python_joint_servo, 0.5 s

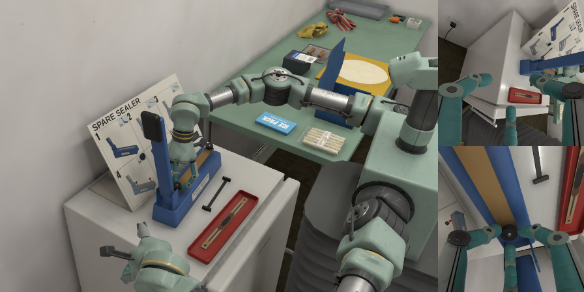R joints 96 0 -105 55 -94 86 75, 595 68 106, -1 20 -98, -67 73 16, 31, tips 0 -25 146, 19 12 146, -21 11 147. L joints 33 91 -28 106 -76 61 -51, 472 409 222, 54 -55 -64, 49 -41 77, 63, tips 0 40 146, 34 -20 147, -34 -20 147. Torso joints 369. Base. Camera 102 903 968, 32 -74 -59, -90 -44 6
right.servo_j([1.677, -0.002, -1.831, 0.962, -1.634, 1.493, 1.308])
right.gripper.move(0.031)
right.move_thumb(0.000, -0.025, 0.146)
right.move_index(0.019, 0.012, 0.146)
right.move_middle(-0.021, 0.011, 0.147)
left.servo_j([0.574, 1.590, -0.483, 1.858, -1.320, 1.065, -0.896])
left.gripper.move(0.063)
left.move_thumb(0.000, 0.040, 0.146)
left.move_index(0.034, -0.020, 0.147)
left.move_middle(-0.034, -0.020, 0.147)
torso.move(0.369)
base.move(0.000, 0.000, 0.000)

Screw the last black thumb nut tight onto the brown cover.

right.servo_j([1.698, -0.098, -1.918, 0.869, -1.651, 1.567, 0.451])
right.gripper.move(0.033)
right.move_thumb(0.000, -0.025, 0.147)
right.move_index(0.021, 0.013, 0.147)
right.move_middle(-0.022, 0.013, 0.147)
left.servo_j([0.574, 1.592, -0.484, 1.857, -1.317, 1.063, -0.899])
left.gripper.move(0.064)
